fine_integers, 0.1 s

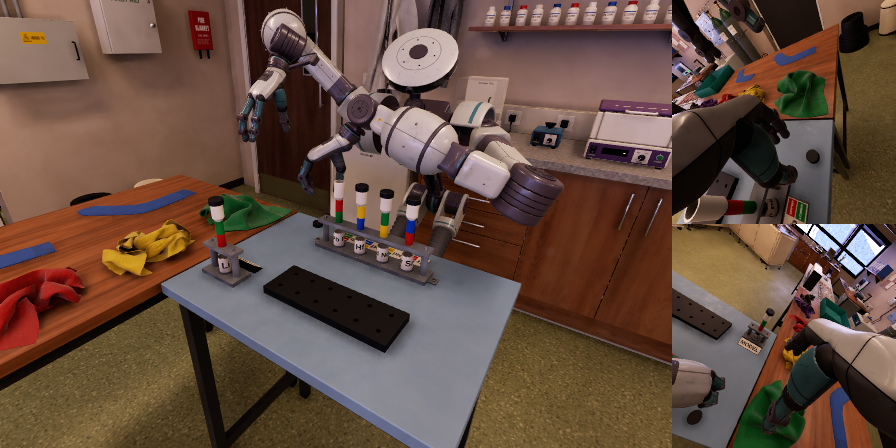R 658 -218 1151, 0 0 -100, 100 0 0, 119, tips 21 -14 152, 30 130 154, 6 130 155. L 583 -80 990, -1 0 -100, -60 80 1, 52, tips 21 -21 153, 34 -94 155, 9 -94 154. Camera 1387 544 1374, -73 -52 -45, -59 81 1
65847,-21827,115142,22209,22208,-2,11900,2126,-1355,15192,2996,12957,15361,572,13025,15452,58337,-8018,98987,9836,-29767,-61,5241,2120,-2139,15333,3366,-9440,15484,902,-9400,15444

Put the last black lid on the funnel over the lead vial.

65840,-21794,115133,22214,22209,13,11900,2125,-1353,15192,2996,12954,15362,572,13023,15453,57848,-10084,94887,9611,-29844,56,5224,2132,-2094,15335,3371,-9444,15482,905,-9392,15448
